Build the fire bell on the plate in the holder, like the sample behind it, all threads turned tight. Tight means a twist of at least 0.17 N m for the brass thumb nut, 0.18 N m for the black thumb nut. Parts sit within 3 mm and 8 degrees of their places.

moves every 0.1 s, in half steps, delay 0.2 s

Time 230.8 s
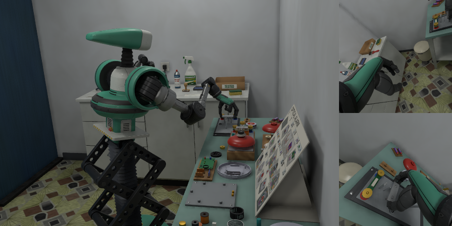C516 R578651734500600501597500476060t514509625i524584626m507584625r490543556l478542551e524622662 L483617801499600500410499457030t515476625i524431626m506431625r490459566l479461559e401624777

R500510500
R500520500
R498528499
R500526500
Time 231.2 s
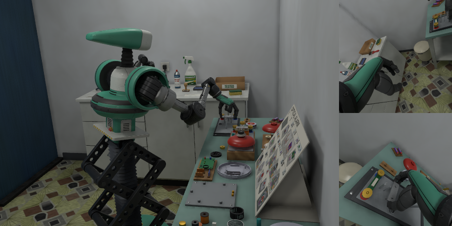C516 R578651734500600501597500476060t514509625i524584626m507584626r490543556l478542551e523622662 L483617801499600500410499457030t515476625i524431626m506431625r490459566l479461559e401624777

R500522500
R500516500t500507499i500497500m499496499
Rt500502500i500499500m500499500
Rt500499500i500501500m500501500
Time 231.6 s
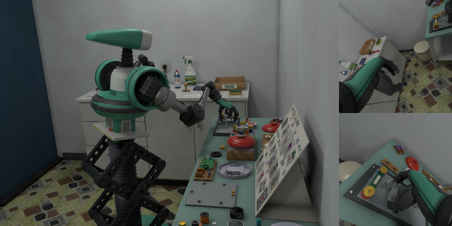C516 R578657734500600500597500476060t514509625i524584626m507584626r490543556l478542551e522624661 L483617801499600500410499457030t515476625i524431626m506431625r490459566l479461559e401624777

Rt500499500i500502500m500502500
Rt500499500i500502500m500502500
Rt500498500i500503500m500502500
Rt501498500m500503500r500498503l501498502
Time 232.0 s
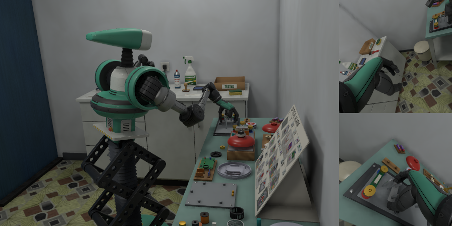C516 R578658734500600501597500476063t514508625i524586626m506586626r490543556l478542551e522624661 L483617801499600500410499457030t515476625i524431626m506431625r490459566l479461559e401624777

Rr500497504l500499503
Rt501499500r500498507l501498506
hold
Rr500500504l500500503
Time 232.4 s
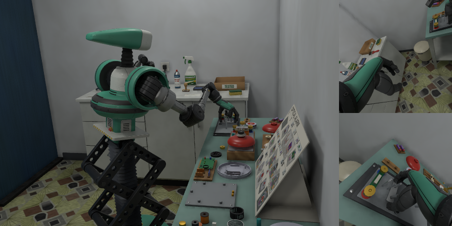C516 R578658734500600501597500476068t514506625i524588626m506589626r490541559l478540554e522624661 L483617801499600500410499457030t515476625i524431626m506431625r490459566l479461559e401624777

Rl500500502
Rr500500502
Rr500500502
Rl501500501
R500496500
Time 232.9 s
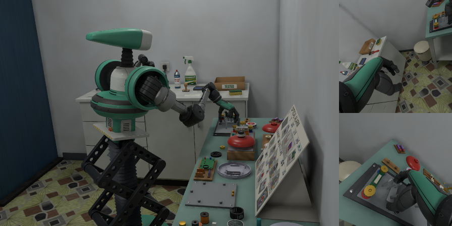C516 R578658734500600501597500476068t515505625i524588626m506589626r490540566l478539559e522624661 L483617801499600500410499457030t515476625i524431626m506431625r490459566l479461559e401624777

R500474500
R499446497
R502424489
R507418478498498499500t500502500i500498500m500497500
R510434466497488501500t500507500i500492500m500492500e527488470
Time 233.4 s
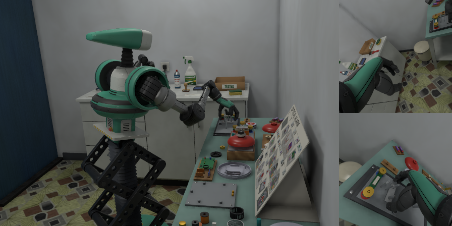C516 R578653734500600501597500476068t515505625i524588626m506589626r490540566l479539559e523623661 L483617801499600500410499457030t515476625i524431626m506431625r490459566l479461559e401624777

R515454455499474502500t500511500i500489500m500488500e530500448
R519476443499466502500t500511500i500488500m500488500e536506421
R522484435500464500500t500510500i500490500e534508410
R522490431500464500500t500508500i500494500m500494500e526508407
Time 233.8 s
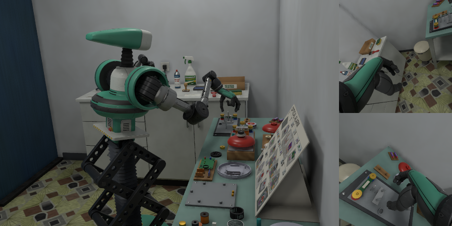C516 R581639726500600500599500488051t515513625i524579626m506579626r490540566l479539559e530621652 L483617801499600500410499457030t515476625i524431626m506431625r490459566l479461559e400624777

R523490429500462500500t500503500i500497500
R524492427500462500500t500500499i499498500
R524490427500464500500t500504499i499496499m500496499r500500499l500500499
R523492426500464500500t500502500i500499500m500499500r501500500l500499500
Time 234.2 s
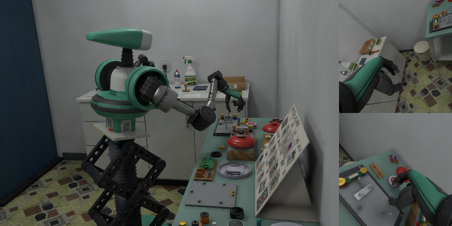C516 R585637714500600500599500511035t515521625i524572626m506572626r490540566l479539559e534623638 L483617801499600500410499457030t515476625i524431626m506431625r490459566l479461559e401624777

R523494429499464502500i500501500r501500500
R522502435499464502500m500501500r500500501l500500501
R518512445500466500500
R515532455500476500500
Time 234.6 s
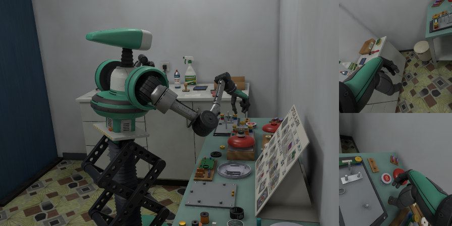C516 R590635698500600500592500539032t515523624i524570625m506570626r491540566l479539559e534623617 L483617801499600500410499457030t515476625i524431626m506431625r490459566l479461559e401624777

R512550464500486500500
R507558478
R504556491
R501536498
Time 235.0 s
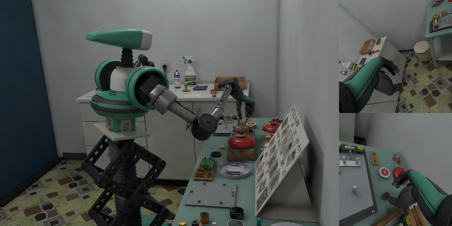C516 R593641690500600499585501552033t515523624i523571625m506571625r490540566l479539560e531624610 L483617801499600500410499457030t515476625i524431626m506431625r490459566l479461559e401624777

hold
hold
hold
hold
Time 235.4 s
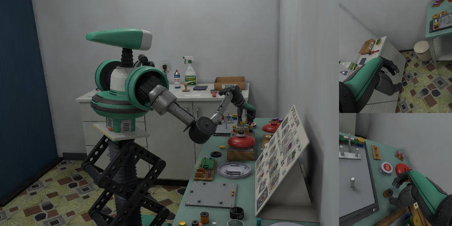C516 R594649688500600499585500553033t515523624i523571625m506571625r490540567l479539560e529626608 L483617801499600500410499457030t515476625i524431626m506431625r490459566l479461559e401624777

R500514500
R500530500
R500538500
R500532500
R500524500
